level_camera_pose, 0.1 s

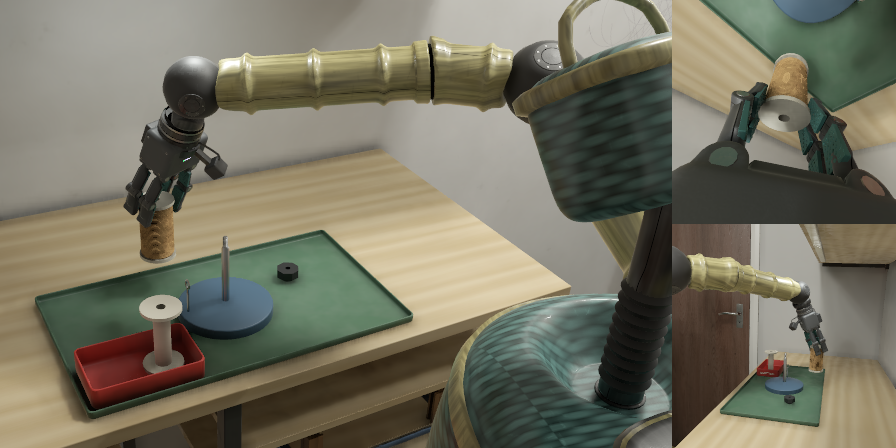R -245 648 1190, -32 92 23, -58 0 -82, 53. Camera 805, 3 49 87, 100 -6 0
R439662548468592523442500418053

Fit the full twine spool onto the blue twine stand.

R440649547468592523442500419043
